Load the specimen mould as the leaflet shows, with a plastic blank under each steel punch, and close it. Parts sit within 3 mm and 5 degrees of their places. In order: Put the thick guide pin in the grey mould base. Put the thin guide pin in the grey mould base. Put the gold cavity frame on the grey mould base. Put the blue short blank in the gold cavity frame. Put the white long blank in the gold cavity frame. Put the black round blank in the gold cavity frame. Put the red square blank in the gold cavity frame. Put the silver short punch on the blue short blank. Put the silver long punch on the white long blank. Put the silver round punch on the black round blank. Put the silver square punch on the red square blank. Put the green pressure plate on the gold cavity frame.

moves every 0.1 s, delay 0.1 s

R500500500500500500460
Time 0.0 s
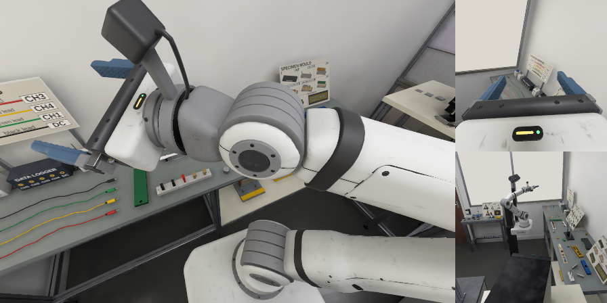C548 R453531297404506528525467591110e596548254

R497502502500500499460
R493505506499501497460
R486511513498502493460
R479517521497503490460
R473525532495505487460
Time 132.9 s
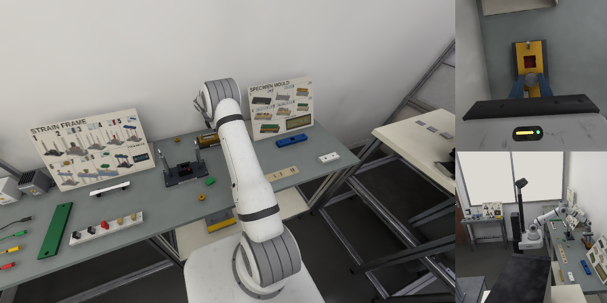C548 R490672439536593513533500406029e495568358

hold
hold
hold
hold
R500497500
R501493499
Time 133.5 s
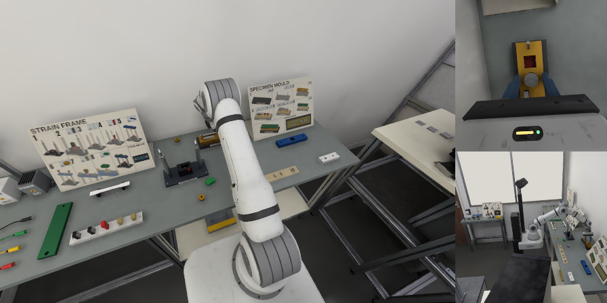C548 R490672439536593513533500406046e495568358

R501486497501499500500
R503481493500496500500
R506478484500491500500
R510478475500485499500
R514482463501478499500
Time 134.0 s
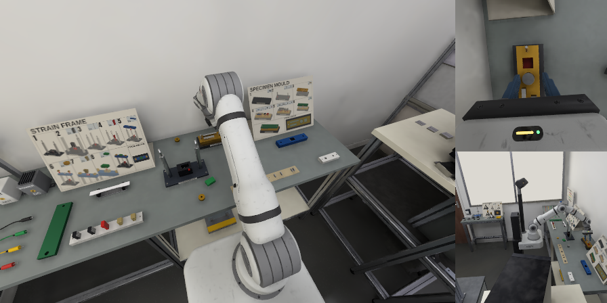C548 R491665436535592516539501408046e497560354

R518488453501472498500
R521494445501467498500
R521497441501465498500
R521499439501465499500
R519500442501467499500
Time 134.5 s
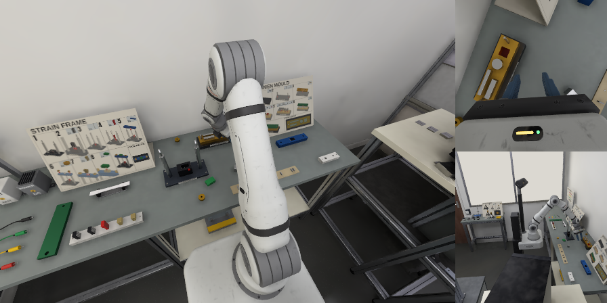C548 R501660412525591534579501439046e506537334

R515503454500474499500
R510505468500482499500
R507507478500487499500
R506506480500488500500
R507507481500489500500
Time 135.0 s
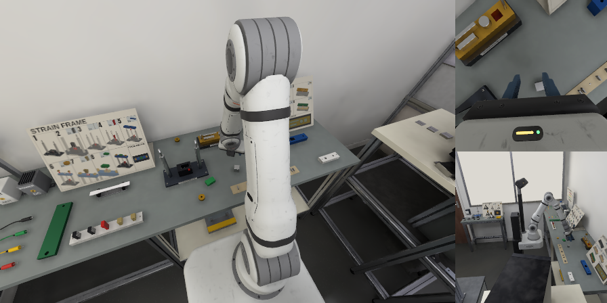C548 R508661391510590543597500477046e513528321

R506509483501490500500
R504510486501491500500
R501509492
R500507497500498500500
hold
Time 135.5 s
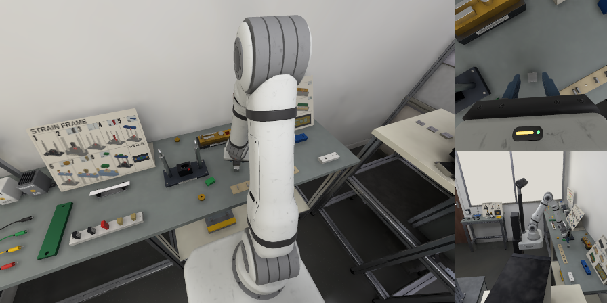C548 R511665383503589545600500493046e516527321

hold
hold
R500500500
hold
hold
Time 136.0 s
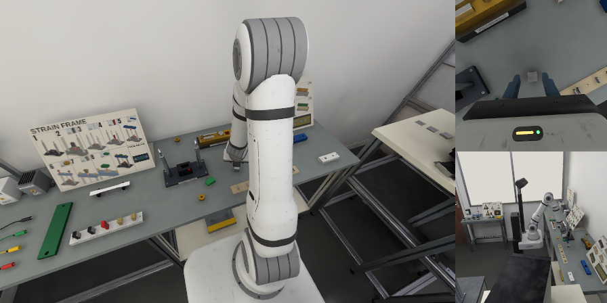C548 R510666383503589545600500494046e516528322

hold
R501502501
R501506501
R501511502
R501515502
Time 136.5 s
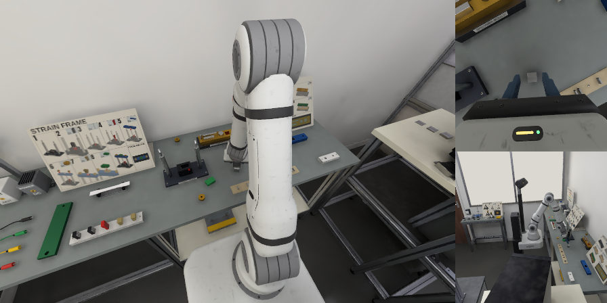C548 R511668383503589545600500494046e515529324

R501518502
R501519502
R500517501
R500513500
R500509500
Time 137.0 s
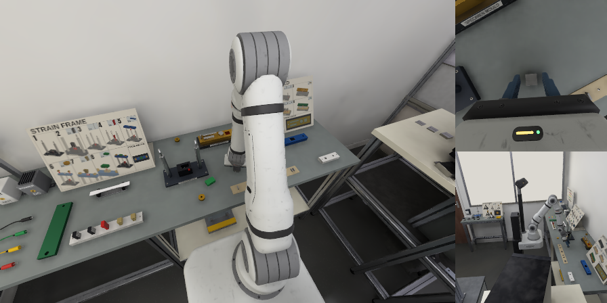C548 R511677384503589545600500493046e514535333

R500505500
hold
R500500500
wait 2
R500500500500500500460
R500500500500500500460
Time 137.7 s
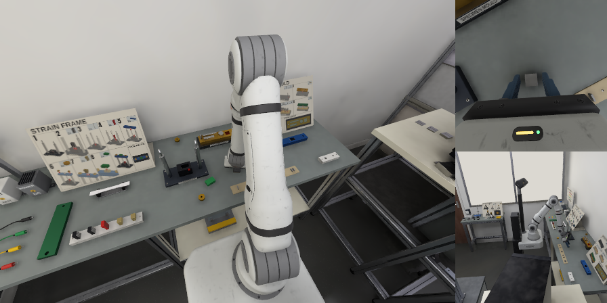C548 R511679384503589545600500494046e514537336

R500500500500500500460
R500500500500500500466
hold
hold
R500499500
R500496500
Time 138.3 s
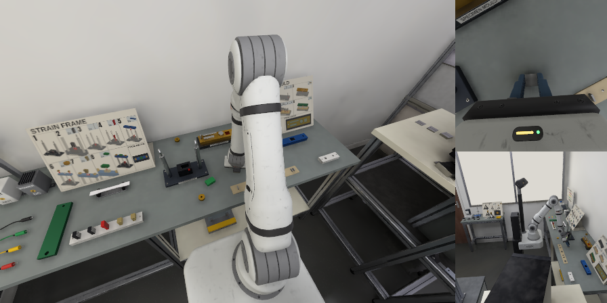C548 R511679384503589545600500493026e514537336

R500490500
R500483499
R501475499
R501468499500502500500
R501469501500505500500
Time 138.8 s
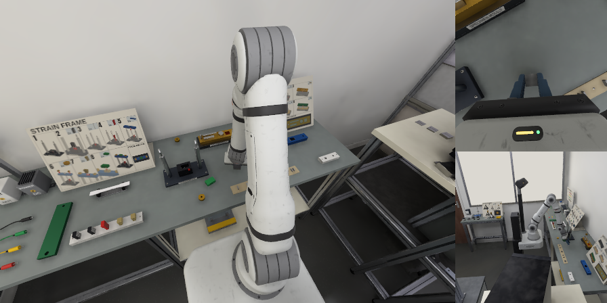C548 R511671384503589545600500493025e515532329

R500476505500507500500
R499482509500509500500
R499485513500511500500
R498489519500514500500
R497493524500517499500
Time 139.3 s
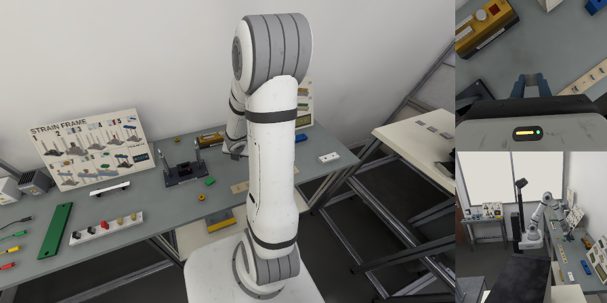C548 R511660388510589544598500478025e515526319

R495496533499521499500
R493496546500525500500
R491497556500529500500
R490498561500530500500
R489498560501530500500
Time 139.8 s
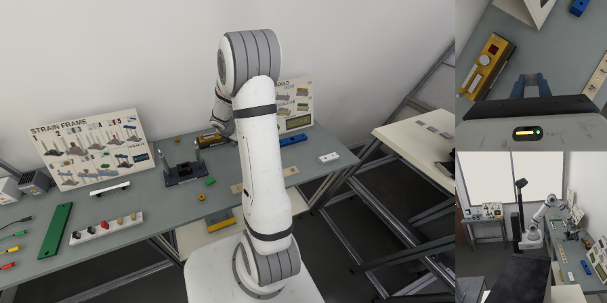C548 R507658411528590535579499439025e509533330

R488497558501530500500
R488498553501528500500
R489501546501523500500
R491506535501518500500
R493510523501512500500
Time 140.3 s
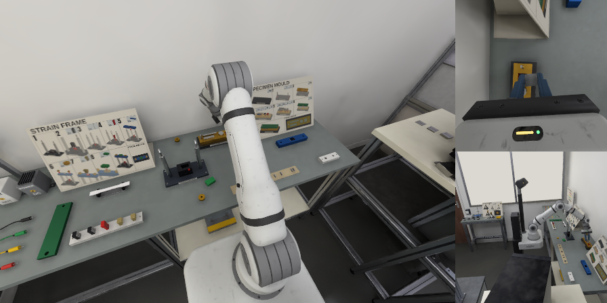C548 R501658437540590518542499409025e502554350

R495514513501507500500
R498515506501503500500
R500513501
R500509500
R500505500
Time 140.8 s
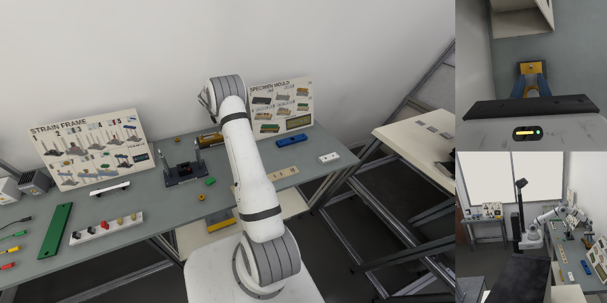C548 R499665442542590515533500406025e499565358

hold
hold
hold
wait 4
R500501499501501499500
R500503499
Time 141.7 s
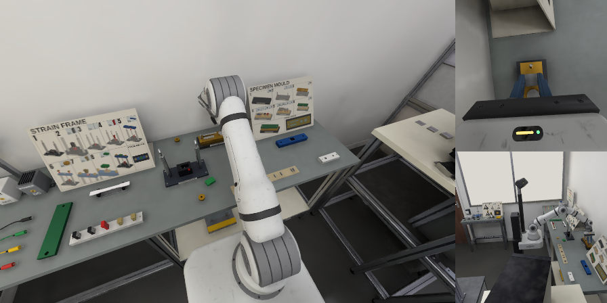C548 R499666443542590515533500406025e499566358

R500504499
R500503499
R500503499
R500503500
R500504500
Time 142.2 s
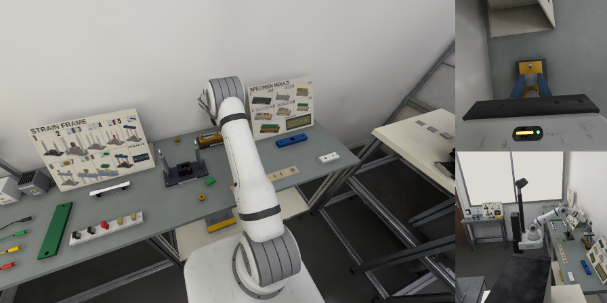C548 R499668442543589515532501405025e498566358

R501504500
R500505499
R500505499
R500505500
R500504500
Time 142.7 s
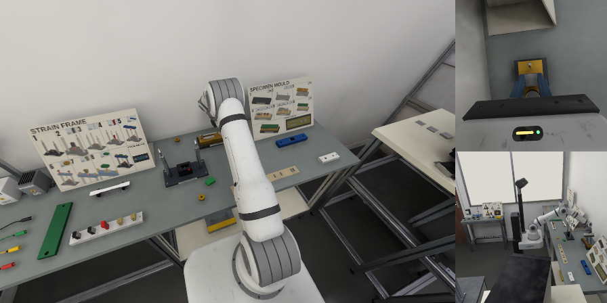C548 R499671442543589515532501405025e498568359

hold
hold
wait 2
R500500500500500500540
R500500500500500500540
R500500500500500500540
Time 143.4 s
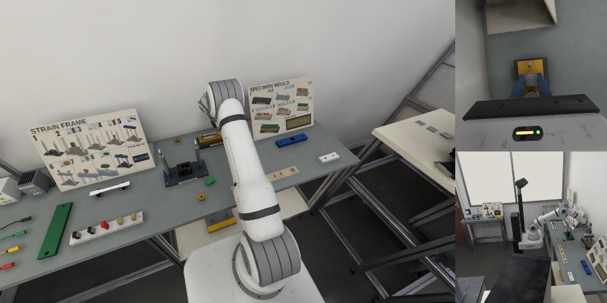C548 R499672442543589515532501405026e498569360

R501500499500500500540
R501500499500500500537
hold
hold
hold
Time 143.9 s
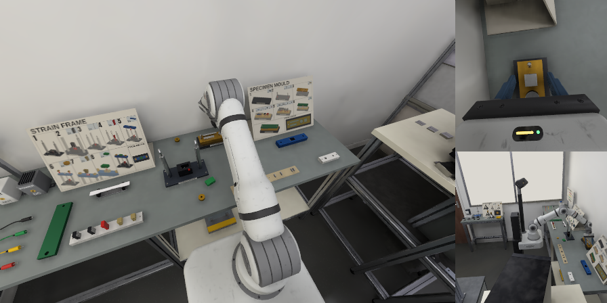C548 R499672442543589515532501405070e498569360

hold
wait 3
R500497500
R499493500
R498485499
R495477498500499500500
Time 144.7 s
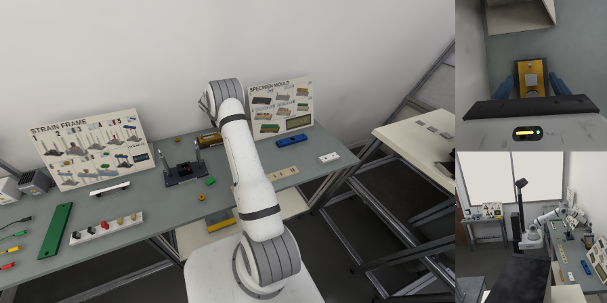C548 R499671442543589515532501405076e498568359

R487470495500497500500
R478467491500495500500
R466466486500493500500
R458466483500491500500
R450467480500489500500
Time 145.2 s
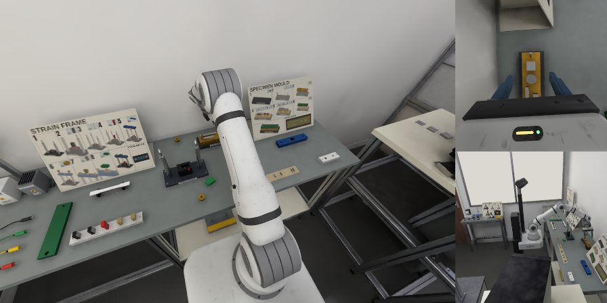C548 R488655438541589519540501408076e495559352

R446469479500488499500
R445470478500488499500
R445471478499487500500
R445471478499487500500
R445472477500487500500
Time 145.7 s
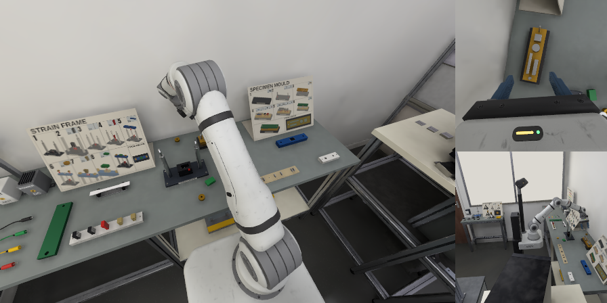C548 R460639426537589528560500420076e486550340

R444475476500488500500
R444478474500488500500
R445482471500488500500
R445485468500488501500
R445489465500487500500
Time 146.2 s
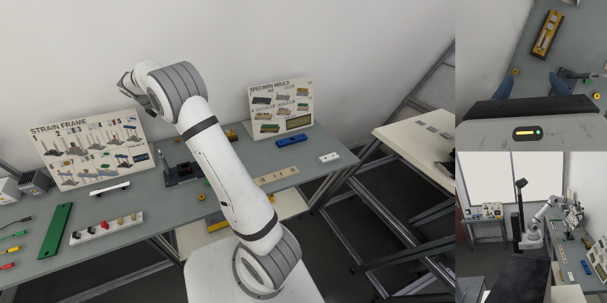C548 R431627412530589536576500435076e476547329

R445492464500487500500
R445494463500488500500
R445495462499488500500
R447498461500488500500
R448501460500487500500
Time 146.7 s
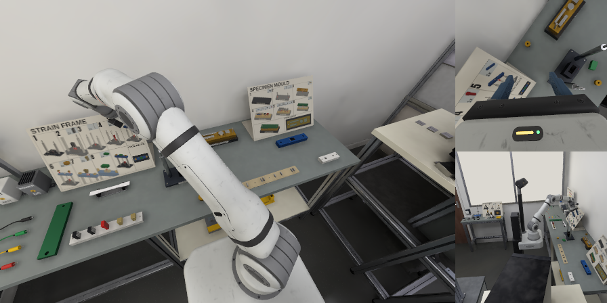C548 R403623392522589541588500453076e465548318

R449504458500487501500
R450505456500487501500
R451507455500488500500
R452509455500488500500
R453514455500487500500
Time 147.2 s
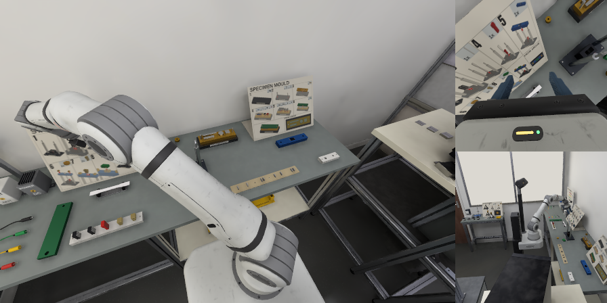C548 R377626369512588545597500474076e454553308

R456517455500487500500
R459521454500487500500
R460525454500488501500
R462529454500488501500
R463531454499487500500
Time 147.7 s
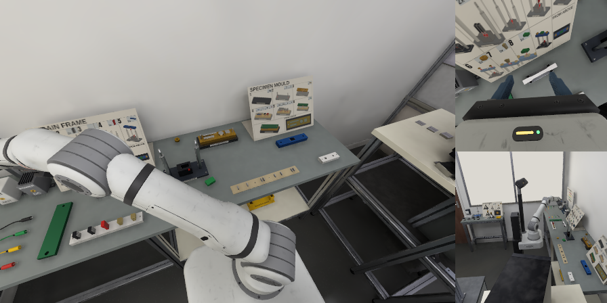C548 R355637345502588547600500497076e443562297

R464531453499487500500
R464531454500488501500
R465532455500488501500
R467533458500489500500
R473534465500490500500
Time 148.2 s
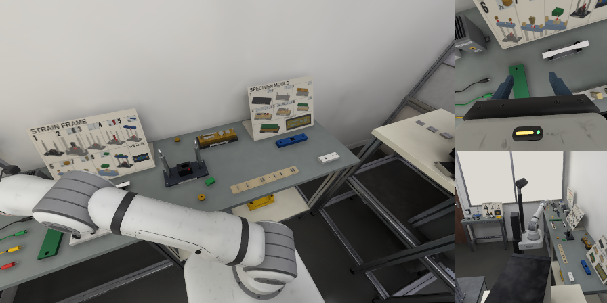C548 R337653321491588546598500519076e433578286

R479534473500492500500
R487529483500495501500
R492525490
R497517496500499501500
R499512499
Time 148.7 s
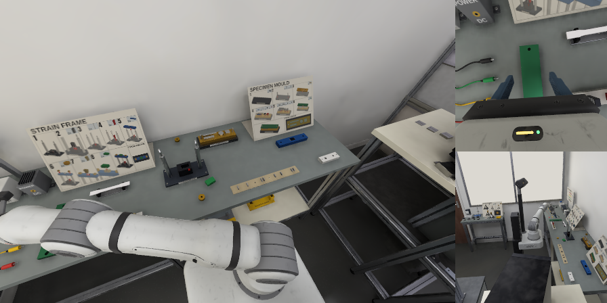C548 R329668310487588545596500528076e427594280

hold
hold
hold
hold
hold
R500503500
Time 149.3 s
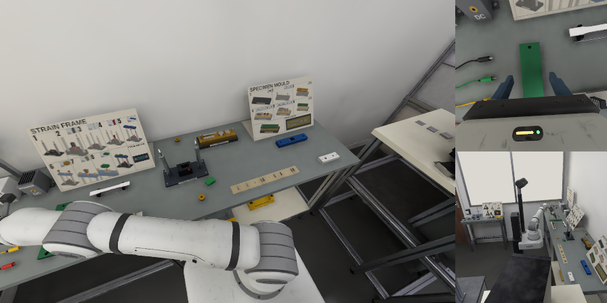C548 R329670310486588545596500528076e427596280

R500506500
R501511500
R501514500
R501516500
R500517500
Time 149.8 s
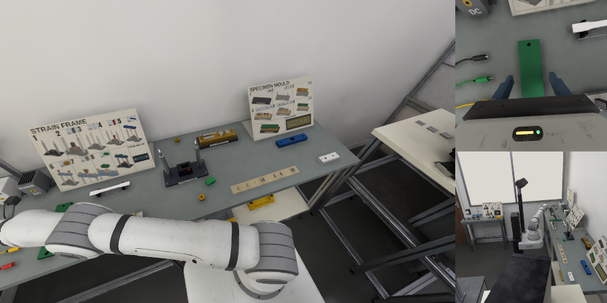C548 R329675310486588545596500529076e426598280

R500516500500499500500
R500513500
R500508500
R500505500
hold
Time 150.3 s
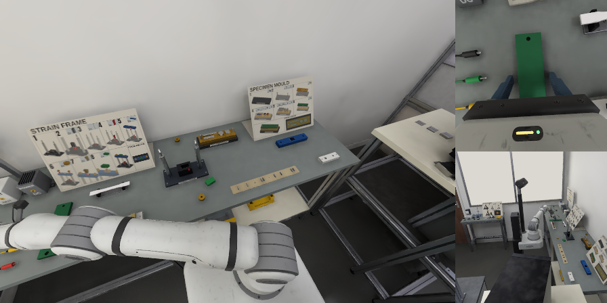C548 R329682310486588545596500529076e426602280

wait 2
R500500500500500500460
R500500500500500500460
R501500500500500500460
hold
R500499500500500500460
R500499500500500500460
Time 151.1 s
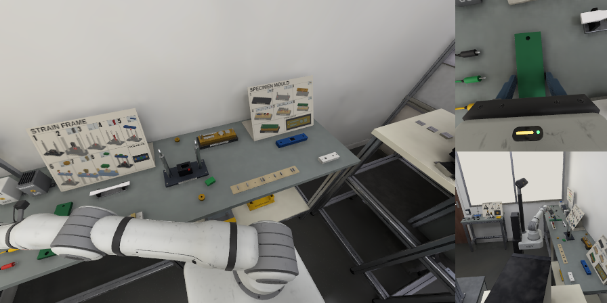C548 R329682310486588545596500529058e426602280

R500500500500500500490
R500500500500500499490
R500500500500500499490
hold
hold
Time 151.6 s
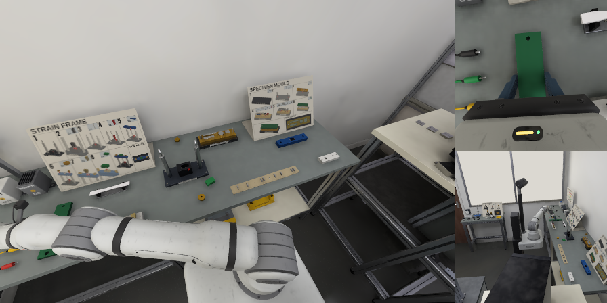C548 R329682310487588545596500529056e425603280

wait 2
R500497500
R500493500
R500485500
R500475500
R503465502500501501500
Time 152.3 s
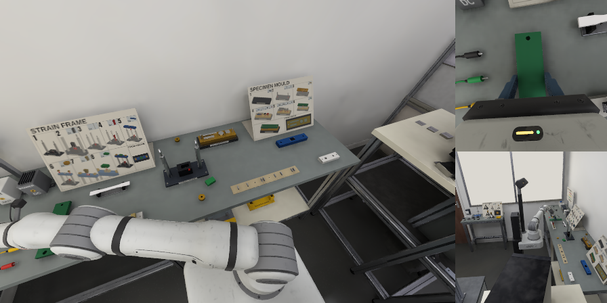C548 R329679310487588545596499529056e426602280

R505458506500502501500
R511453514500504500500
R517452521500507499500
R524453529500509500500
R529454534500511500500
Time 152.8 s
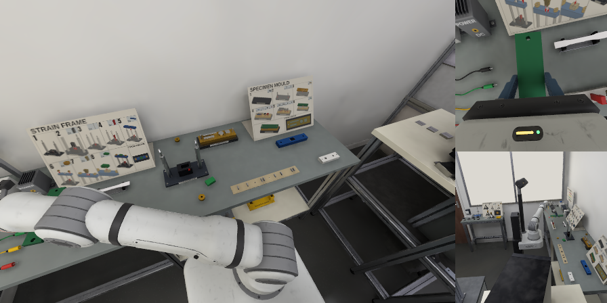C548 R334657317490588546598500522056e430586282

R533455539500512500500
R534456541501512500500
R535457541501512500500
R535457540500513500500
R536459541500513500500
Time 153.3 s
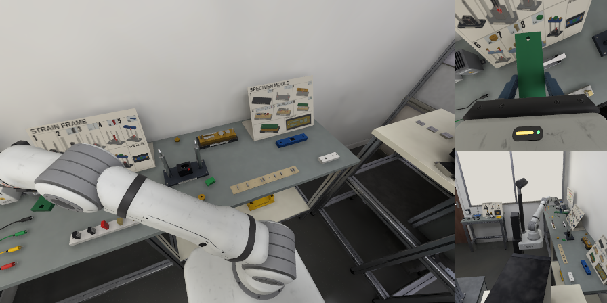C548 R351635338499588547600500501056e440566291

R537461542500513500500
R540466542500513500500
R543471542500513499500
R546477543501513499500
R549481543501513500500
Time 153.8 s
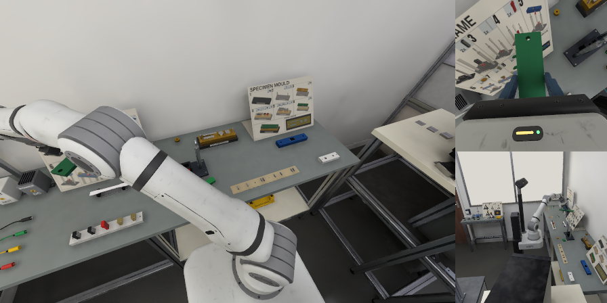C548 R371618360510588546598500478056e451554301

R551485542500513500500
R552488542500512500500
R553493541500512499500
R554496539500513500500
R555500537500513500500
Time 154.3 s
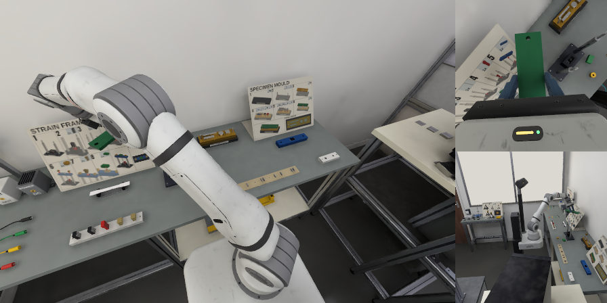C548 R398613382520588542590500457056e463545310

R556503536500513500500
R557507534501513499500
R557509533501512499500
R557513531500512500500
R557517528500513500500
